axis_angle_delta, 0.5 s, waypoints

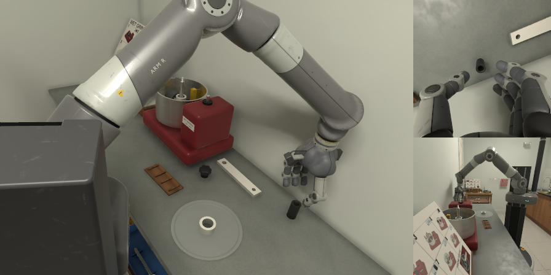R 188 -601 116, 5 0 -100, 100 0 5, 55, tips 0 -40 176, 30 38 178, 0 38 178, -30 38 178. Base. Camera -336 -137 691, 79 -23 -57, -20 -97 12

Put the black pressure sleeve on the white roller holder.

position: 0.0 -0.2 -6.2; thumb: 0.0 0.0 0.0; index: 0.0 0.0 0.0; middle: 0.0 0.0 0.0; ring: 0.0 0.0 0.0
base: 0.0 0.0 0.0
